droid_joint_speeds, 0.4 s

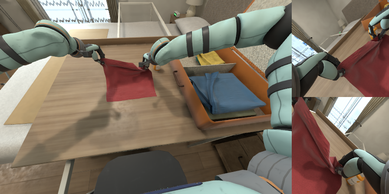R joints 116 54 -109 105 68 -52 108, 595 -81 67, 11 13 -99, 99 11 12, 0, tips 12 37 103, 18 44 105, 4 45 104. L joints 88 66 -66 104 86 -62 67, 596 130 119, 6 -20 -98, -94 31 -12, 0, tips 13 -40 102, 18 -46 105, 4 -47 104. Torso joints 191. Base. Head -9 46. Camera 171 -11 429, 54 -10 -84, -15 -99 3

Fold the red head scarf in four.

[-0.02, -0.06, -0.05, -0.11, -0.06, 0.08, -0.02, 1.00, 0.000, 0.000, 0.000, 0.000, 0.000, 0.000, 0.000, 0.000, 0.000, -0.05, -0.06, 0.00, -0.10, -0.07, 0.09, -0.06, 1.00, 0.000, 0.000, 0.000, 0.000, 0.000, 0.000, 0.000, 0.000, 0.000, 0.000, 0.000, 0.000, 0.000, 0.00, 0.00]
